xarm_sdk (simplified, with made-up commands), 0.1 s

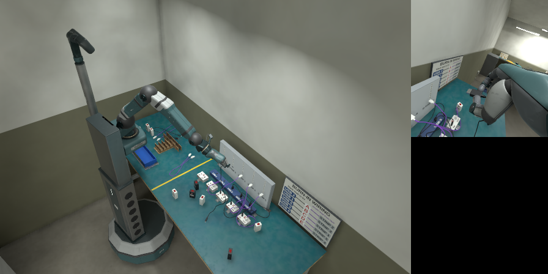R 280 -664 417, 37 -30 -88, -10 -95 28, 4, tips 18 33 107, 18 58 109, 6 45 62. Base. Camera -628 -1397 1617, 54 54 -65, 71 -70 1
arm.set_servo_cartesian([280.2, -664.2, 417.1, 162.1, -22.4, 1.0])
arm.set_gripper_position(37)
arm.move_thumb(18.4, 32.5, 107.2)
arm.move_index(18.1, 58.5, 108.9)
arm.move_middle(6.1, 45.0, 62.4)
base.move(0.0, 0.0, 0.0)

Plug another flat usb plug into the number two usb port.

arm.set_servo_cartesian([319.7, -638.5, 404.6, 160.5, -17.2, 9.0])
arm.set_gripper_position(0)
arm.move_thumb(18.4, 47.5, 98.2)
arm.move_index(21.1, 42.5, 98.9)
arm.move_middle(6.0, 44.8, 62.3)
